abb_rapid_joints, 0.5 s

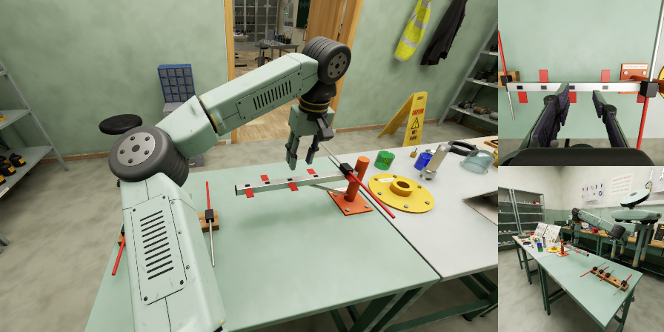R joints -24 109 69 93 76 107 102, 690 -215 981, 13 0 -99, 6 -100 1, 40. Torso joints 549. Base. Camera 243 -13 1295, 80 -11 -58, -14 -99 0
MoveAbsJ [-23.6,109.0,69.0,92.8,76.2,106.9,102.2], vmax, fine, tool0;
g_MoveTo 40.3;
Set_torso [549.1];
Set_base [0.0,0.0,0.0];

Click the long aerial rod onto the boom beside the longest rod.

MoveAbsJ [-47.0,108.1,62.7,111.4,79.2,102.1,107.2], vmax, fine, tool0;
Set_base [-0.1,0.1,0.0];
